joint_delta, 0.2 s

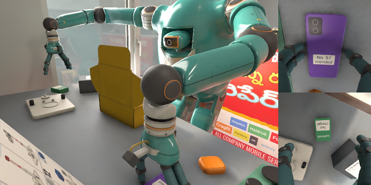R joints 78 87 -69 75 -82 80 -10, 502 -522 130, -2 -1 -100, -96 -28 2, 126, tips 0 -75 146, 12 74 146, -12 74 147. L joints 78 46 -54 48 -107 81 -79, 626 333 16, 1 0 -100, -8 -100 0, 88, tips 0 53 146, 12 -52 147, -12 -53 147. Torso joints 438. Base. Camera 868 538 344, -64 -70 -32, -74 68 0

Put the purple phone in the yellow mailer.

R502502501501500501501499t500501500i500500500m500500500 L499504501507503502502473t500485500i500513500m500514500 B500500500
